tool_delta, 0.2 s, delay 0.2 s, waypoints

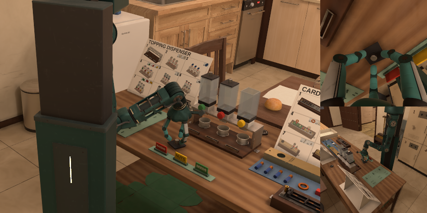R 119 844 1467, 0 100 0, -48 0 -88, 43, tips 0 -30 153, 26 15 153, -26 15 153. Base. Camera 883, 2 43 90, 100 -6 0

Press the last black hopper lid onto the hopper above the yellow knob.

R500500508501500500485t500508500i492496500m508496500 B500500500
